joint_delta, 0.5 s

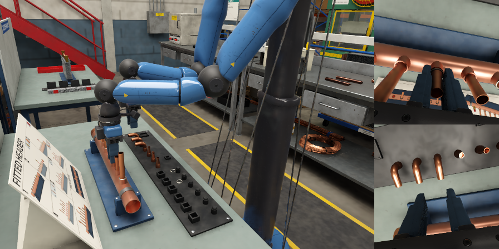R joints -7 4 99 0 -104 1, 460 -173 129, 0 0 -100, -9 100 0, 32. L joints -19 27 64 0 -91 24, 569 49 109, 0 0 -100, -9 100 0, 20. Torso joints 839. Base. Camera 647 860 555, -36 -85 -38, -93 38 2

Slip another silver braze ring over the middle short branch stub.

L500501494500506500512 B500500500
